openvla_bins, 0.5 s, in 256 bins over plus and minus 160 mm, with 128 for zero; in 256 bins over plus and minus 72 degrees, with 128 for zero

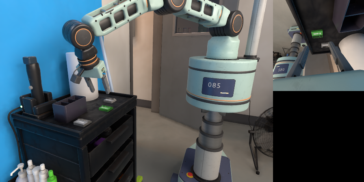R -141 1 656, 15 74 66, -95 -9 31, 56. Camera 1118, 0 -96 -28

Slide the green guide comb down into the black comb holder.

128 135 132 125 135 131 178
